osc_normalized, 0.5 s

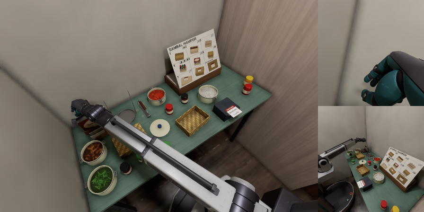R 895 182 243, 53 39 -75, 85 -21 49, 14, tips 15 33 122, 24 61 123, 6 62 123, -9 32 78, -18 32 70. Base. Camera 164 157 847, 49 -40 -77, -72 -69 -11

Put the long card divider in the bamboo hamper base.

[0.094, -0.275, -0.288, -0.348, 0.406, -0.159, 0.71, 0.000, 0.000, 0.000, 0.000, 0.000, 0.000, 0.000, 0.000, 0.000, 0.000, 0.000, 0.000, 0.000, 0.000, 0.000, 0.000, 0.000, 0.000]
